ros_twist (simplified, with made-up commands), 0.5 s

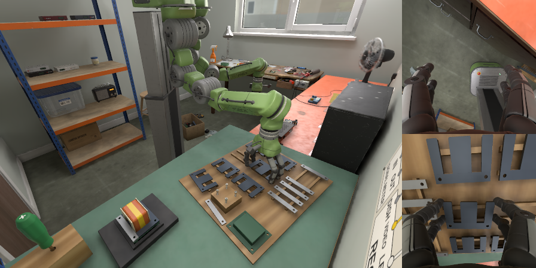R 448 -491 892, 0 0 -100, -73 68 0, 91, tips 18 -54 147, 18 53 147, -18 53 147, -18 -54 147. L 450 251 846, 0 0 -100, 0 -100 0, 126, tips 18 74 147, 18 -74 147, -18 -74 147, -18 74 147. Base. Camera 349 -1036 1378, -19 82 -54, 98 21 -3

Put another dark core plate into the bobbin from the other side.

right_twist: {linear: {x: -0.164, y: -0.105, z: 0.067}, angular: {x: 0.00, y: -0.01, z: -1.15}}
right_gripper: {position: 0.076}
right_thumb: {thumb_x: 0.000, thumb_y: 0.000, thumb_z: 0.000}
right_index: {index_x: 0.000, index_y: 0.000, index_z: 0.000}
right_middle: {middle_x: 0.000, middle_y: 0.000, middle_z: 0.000}
right_ring: {ring_x: 0.000, ring_y: 0.000, ring_z: 0.000}
left_twist: {linear: {x: -0.001, y: 0.000, z: 0.000}, angular: {x: 0.00, y: 0.00, z: 0.00}}
left_gripper: {position: 0.126}
left_thumb: {thumb_x: 0.000, thumb_y: 0.000, thumb_z: 0.000}
left_index: {index_x: 0.000, index_y: 0.000, index_z: 0.000}
left_middle: {middle_x: 0.000, middle_y: 0.000, middle_z: 0.000}
left_ring: {ring_x: 0.000, ring_y: 0.000, ring_z: 0.000}
cmd_vel: {linear: {x: 0.000, y: 0.000}, angular: {z: 0.000}}
